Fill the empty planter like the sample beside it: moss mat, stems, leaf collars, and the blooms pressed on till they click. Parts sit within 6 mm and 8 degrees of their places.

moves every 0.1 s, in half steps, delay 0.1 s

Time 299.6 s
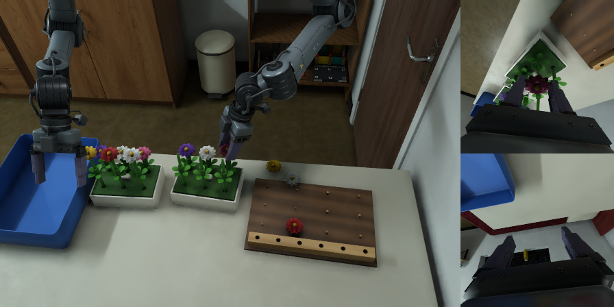C549 R388689390493582443599500489094e369657508 L485715435469594487538500407047e561645500

L497520500
L497522500
L500516500
L504514502
hold
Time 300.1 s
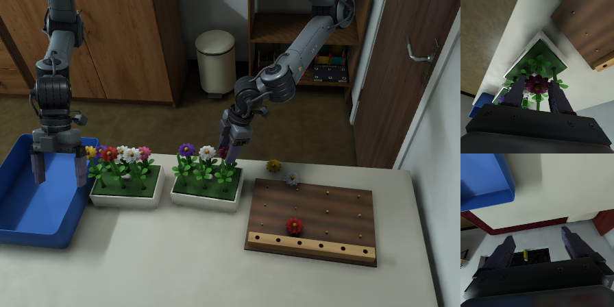C549 R388689390493582443599500489094e369657508 L485718435468594486538499407047e561645501

L501514504
hold
L501512504
L501504504
L501494504
L500486500
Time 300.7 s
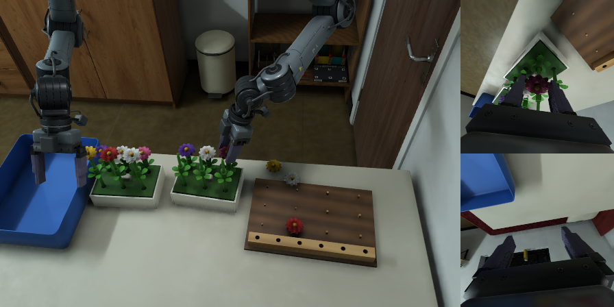C549 R387689391493582443599500489094e369657508 L485718436469594487538500407047e561645501

L500482497
L500488500
hold
hold
hold
hold
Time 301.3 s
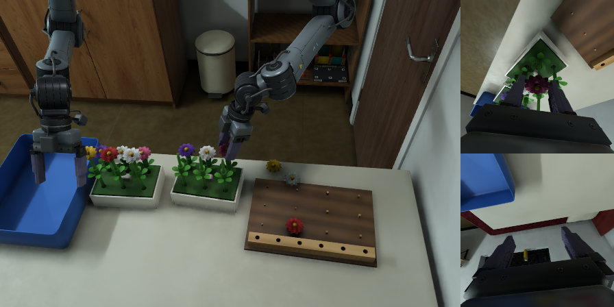C549 R388689390493582443599500489094e369657508 L485715435469594487538500407047e561645500

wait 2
L501510499e494502506
L501520499
L500522500
L500518500
hold
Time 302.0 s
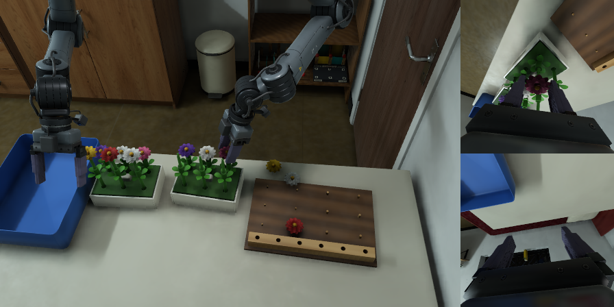C549 R387689391493582443599500489094e369657508 L485718435468594487538500407047e560645501

hold
L501514504
hold
L501512504
L501504504
L503494503
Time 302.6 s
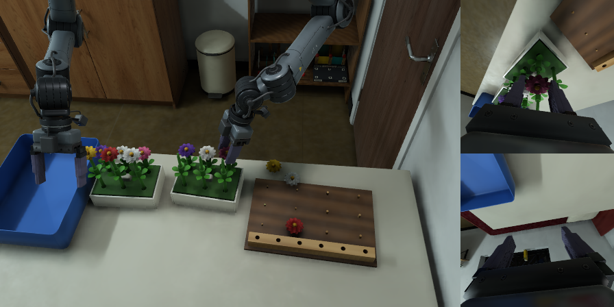C549 R388689390493582443599500489094e369657508 L485718435468594487538500407047e561645501

L500486500
L499482499
L499488499
hold
hold
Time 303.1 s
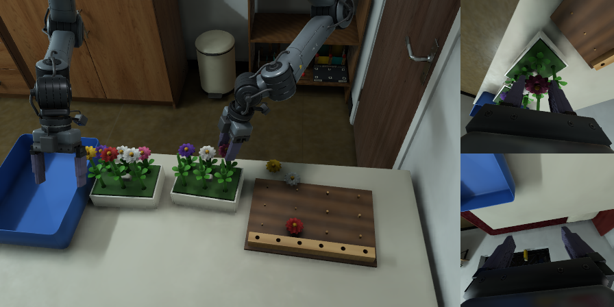C549 R388689390493582443599500489094e369657508 L485715435469594487538500407047e561645501

hold
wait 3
L500508500
L500518500
L500522500
L500520500
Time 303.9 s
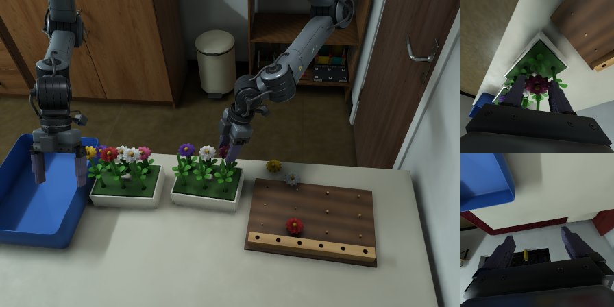C549 R387689390493582443599500489094e369657508 L485718435469594487538500407047e560645501

L501514501
hold
hold
hold
L503504503
L503494503
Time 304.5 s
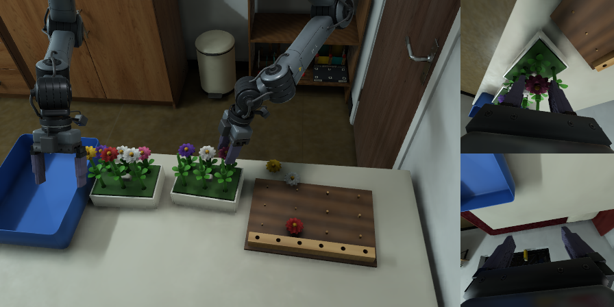C549 R388689390493582443599500489094e369657508 L484718435468594486538499407047e560645501

L503486500
L501480499
L501488499
L500496500
hold
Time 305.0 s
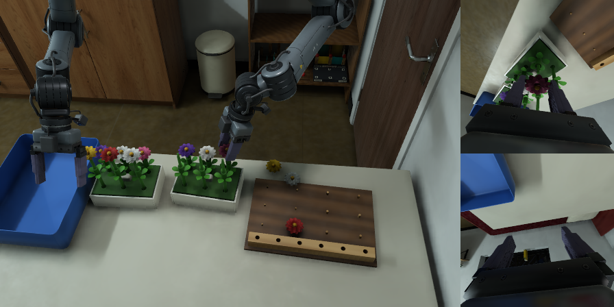C549 R388689390493582443599500489094e369657508 L485715435469594487538500407047e561645500

hold
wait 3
L500510500
L501520501
L501522501
L500520500
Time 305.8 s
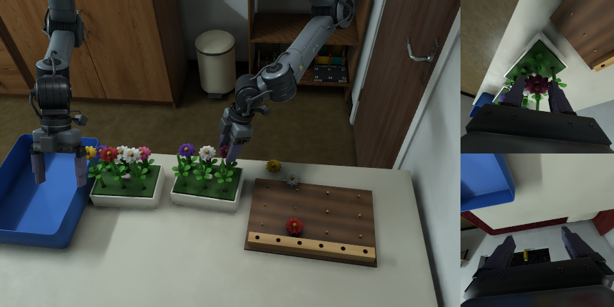C549 R387689390493582443599500489094e369657508 L485717435469594487538500407047e561645501

hold
hold
L500500500
hold
L500502500
L501514501
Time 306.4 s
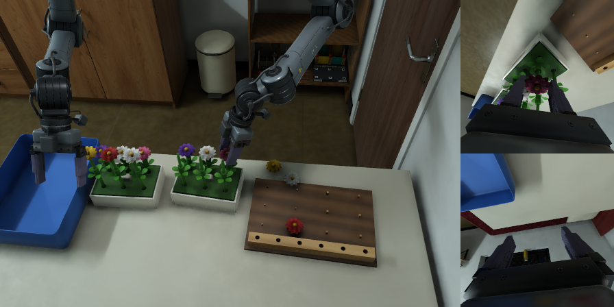C549 R387689390493582443599500489094e369657508 L485720435469594487538500407047e561645501

L500524503
L501526504
L503532509
L504534507
hold
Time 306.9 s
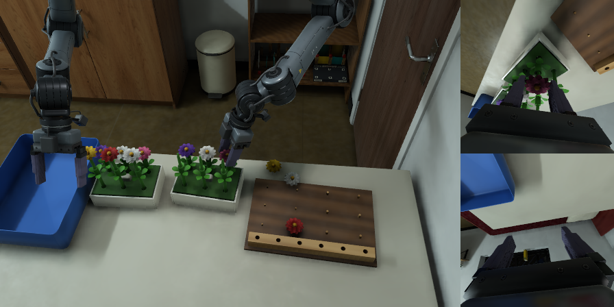C549 R388689390493582443599500489094e369656508 L485721435467593486538500407047e561645501

hold
L503516506
L503502503503500497510e490506501
L501498501e490506501
Le496502498
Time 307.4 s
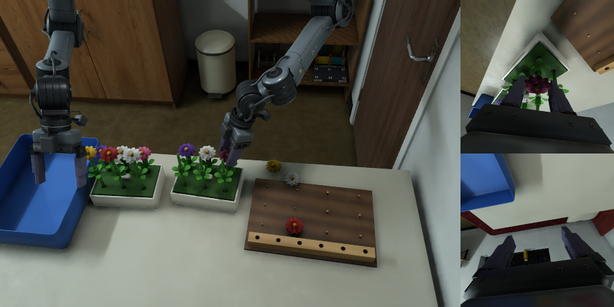C549 R387689390493582443599500489094e369657508 L485721435467594487538500407047e560645502

L501500501500500497500
L501500501
hold
L500496500
L500482500
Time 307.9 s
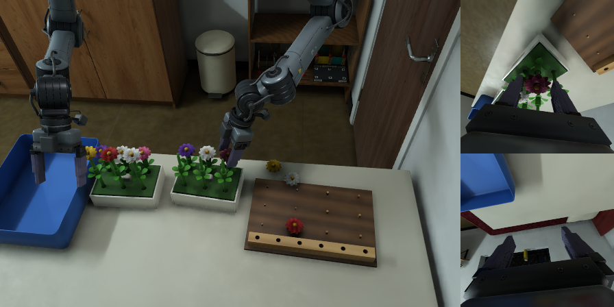C549 R388689390493582443599500489094e369657508 L485721435468594487538500407057e560645502

L500470500
L504470502
L511478506500498500506
L531490515500492500500
L550500524501486501500
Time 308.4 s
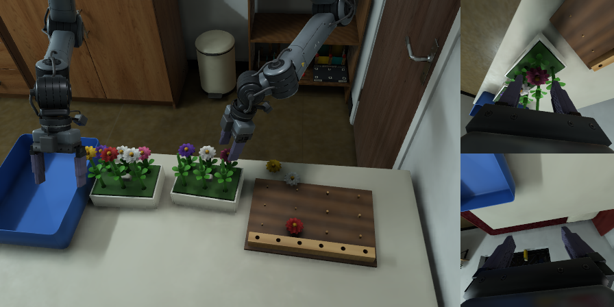C549 R387689390493582443599500489094e369657508 L487714436469594486539499408057e561644502

L568514534500482500500
L578526539500478500500
L582536540500476500500e522440564
L580544537500474500500
L574558534500472500500
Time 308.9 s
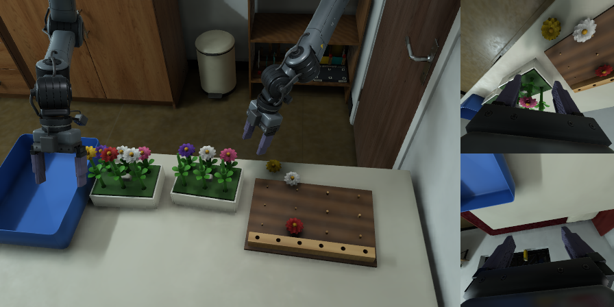C549 R388689391493582443599500489094e369657508 L509722447472594480559501419063e571627520

L566566529499472499500
L552570523499472499500
L536568515500474500500
L520554506500480500500
L507536499499488499500
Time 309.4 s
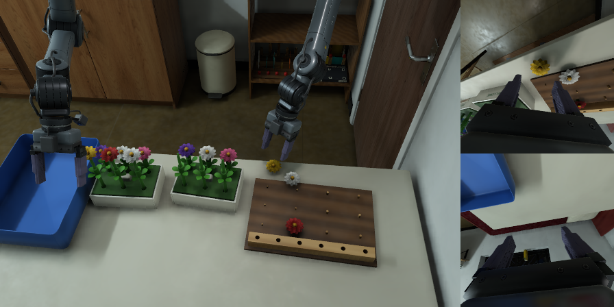C549 R387689391493582443599500489094e369657508 L522739452477594475576500434063e566627526

L501518499
L500506500
hold
hold
hold
L499514499
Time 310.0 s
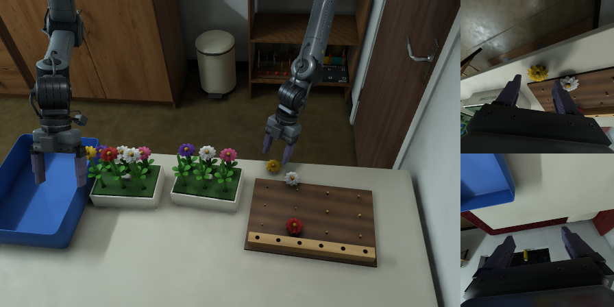C549 R387689390493582443599500489094e369657508 L522742452479594473578500437063e563630526

L497528497
L494536494
L494538494
L495534491
L496528493
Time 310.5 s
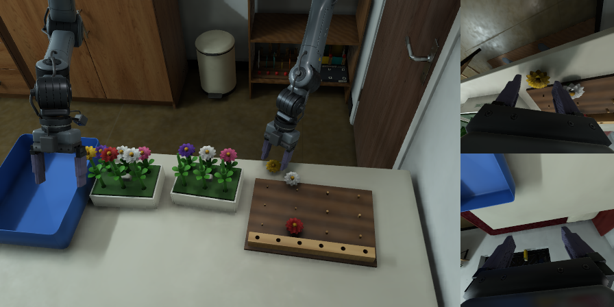C549 R387689390493582443599500489094e369657508 L521750451479594473578500437063e560634524

L497516497
hold
hold
L500500500500500500472
hold
hold
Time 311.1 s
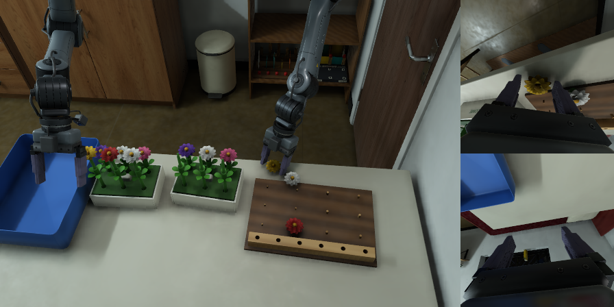C549 R387689390493582443599500489094e369657508 L520753450479594473578500437063e558637522

hold
hold
hold
hold
hold
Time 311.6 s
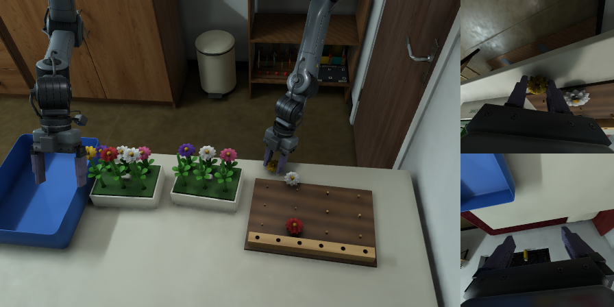C549 R388689390493582443599500489094e369657508 L520753450479594473578500437039e558637522

hold
hold
L500500500500500500497
hold
L503500500
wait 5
L500482500
